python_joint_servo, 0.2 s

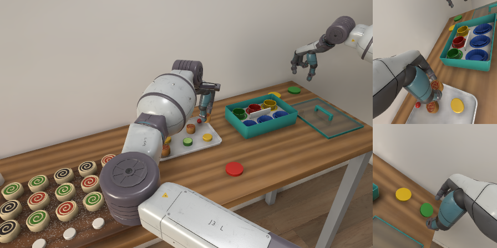R joints 136 59 -89 80 -100 66 -157, 902 -461 107, 0 0 -100, 100 0 0, 41, tips 22 15 153, 21 101 155, 9 54 92. L joints 133 36 -88 83 97 -59 -2, 883 59 80, 0 -1 -100, -65 76 0, 19, tips 21 -28 153, 23 -81 155, 9 -54 85. Torso joints 291. Camera 103 528 676, 73 -36 -58, -47 -88 -5
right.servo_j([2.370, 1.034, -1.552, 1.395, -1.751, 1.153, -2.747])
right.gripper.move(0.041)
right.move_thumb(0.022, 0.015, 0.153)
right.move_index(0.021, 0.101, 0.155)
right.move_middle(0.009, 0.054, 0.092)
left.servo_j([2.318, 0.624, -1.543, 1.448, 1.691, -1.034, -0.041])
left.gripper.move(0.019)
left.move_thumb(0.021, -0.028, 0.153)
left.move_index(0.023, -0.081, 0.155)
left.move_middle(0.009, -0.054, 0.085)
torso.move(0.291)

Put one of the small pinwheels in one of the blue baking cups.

right.move_thumb(0.022, 0.016, 0.153)
right.move_index(0.021, 0.100, 0.155)
right.move_middle(0.009, 0.054, 0.093)
left.servo_j([2.379, 0.595, -1.562, 1.503, 1.687, -1.047, 0.059])
left.gripper.move(0.004)
left.move_thumb(0.022, -0.033, 0.152)
left.move_index(0.023, -0.075, 0.154)
left.move_middle(0.009, -0.055, 0.084)
